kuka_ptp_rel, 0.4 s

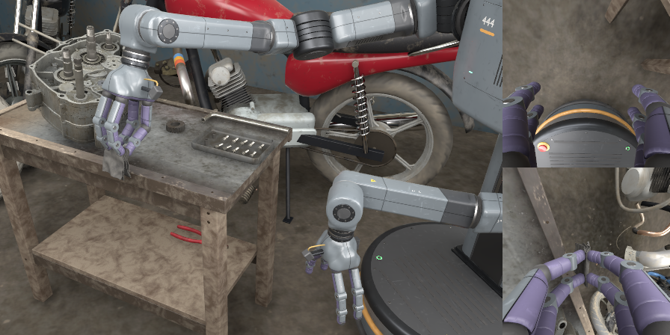R joints 73 22 -53 51 63 -80 -11, 907 -222 744, 32 22 -92, 78 49 39, 0, tips 23 -9 176, 22 10 176, -22 8 176, -22 -11 176. L joints -6 -6 -33 95 -8 -93 123, 452 5 375, 0 0 -100, 0 -100 0, 151, tips 22 88 176, 22 -88 176, -22 -88 176, -22 88 176. Torso joints 386. Camera 943 741 1248, -29 -80 -52, -94 33 2

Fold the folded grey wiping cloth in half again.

R: PTP_REL {A1 -0.22, A2 -3.26, A3 1.36, A4 -8.59, A5 4.57, A6 5.36, A7 -17.16}
R: GRIP(0.0)
